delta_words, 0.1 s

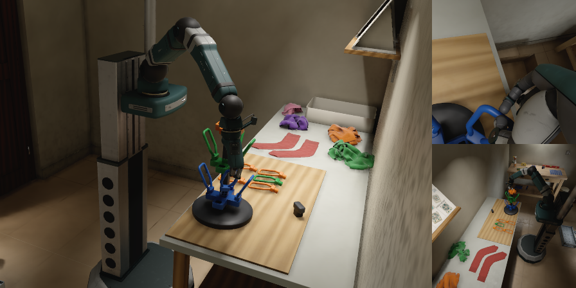R 103 621 1235, -4 87 49, 18 49 -85, 0, tips 18 34 107, 20 54 108, 7 45 63. Base. Camera 1727, 3 39 92, 100 -7 0

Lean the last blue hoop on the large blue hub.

R left 28 down 15 cw 17 tipright 2 close 1t501507496i501493497m500500500 B500500500
